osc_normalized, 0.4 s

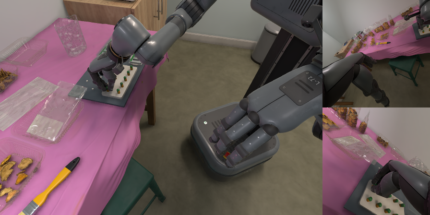R 660 -99 779, 1 -1 -100, 81 -59 1, 4, tips 16 36 124, 24 55 125, 6 56 125, -13 41 63. L 449 274 935, 0 0 -100, -100 0 0, 96, tips 17 13 122, 29 -106 123, 6 -107 125, -18 -107 121. Camera 652 367 1206, -24 -58 -78, -93 37 1

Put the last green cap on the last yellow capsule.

[0.000, 0.000, 0.035, 0.000, 0.000, 0.000, 0.73, -0.001, -0.024, 0.001, 0.001, 0.033, 0.000, 0.000, 0.030, 0.001, 0.000, 0.000, 0.007, 0.000, 0.000, 0.000, 0.000, 0.000, 0.000, -1.00, 0.000, 0.000, 0.000, 0.000, 0.000, 0.000, 0.000, 0.000, 0.000, 0.000, 0.000, 0.000]
